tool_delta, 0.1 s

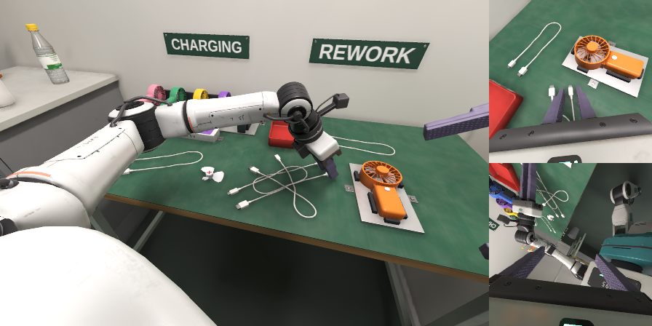R 233 153 161, -85 48 23, -6 34 -94, 128. L 231 374 437, 53 82 20, 36 0 -93, 29. Base. Head 39 39. Camera 398, 0 63 78, 100 0 0

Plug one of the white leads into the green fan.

R500500500 L497500505499501501500
